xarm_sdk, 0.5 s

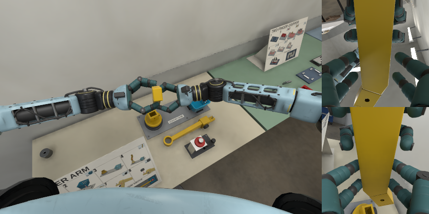R 437 34 330, -8 97 -24, 91 17 39, 37, tips 18 -26 130, 19 27 131, -19 27 131, -19 -27 131. L 411 43 394, 18 -98 0, 91 17 38, 58, tips 19 37 130, 19 -37 131, -19 -37 131, -19 37 131. Base. Head 3 57. Camera 124 4 764, 54 3 -84, 5 -100 0
right.set_servo_cartesian([437.4, 33.6, 329.9, 121.8, -62.7, 155.6])
right.set_gripper_position(285)
right.move_thumb(18.4, -26.2, 130.2)
right.move_index(18.6, 27.4, 130.9)
right.move_middle(-18.6, 26.7, 130.7)
right.move_ring(-18.6, -27.0, 130.7)
left.set_servo_cartesian([410.7, 43.0, 393.5, 89.7, 67.5, 10.0])
left.set_gripper_position(439)
left.move_thumb(18.9, 37.1, 130.3)
left.move_index(18.6, -36.8, 130.8)
left.move_middle(-18.6, -37.1, 130.7)
left.move_ring(-18.6, 36.9, 130.6)
base.move(0.0, 0.0, 0.0)
head.move(3.1, 57.0)

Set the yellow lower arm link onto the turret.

right.set_servo_cartesian([437.3, 33.6, 330.4, 121.8, -62.7, 155.6])
right.set_gripper_position(171)
right.move_thumb(18.4, -5.0, 122.6)
right.move_index(18.6, -7.2, 116.3)
right.move_middle(-18.6, -6.9, 116.2)
right.move_ring(-18.6, 6.5, 116.3)
left.set_servo_cartesian([403.5, 81.8, 393.5, 89.8, 67.5, 10.1])
left.set_gripper_position(442)
left.move_thumb(18.9, 37.4, 130.3)
left.move_index(18.6, -37.4, 130.8)
left.move_middle(-18.6, -38.2, 130.7)
left.move_ring(-18.6, 38.0, 130.6)
base.move(0.1, -0.2, 0.0)
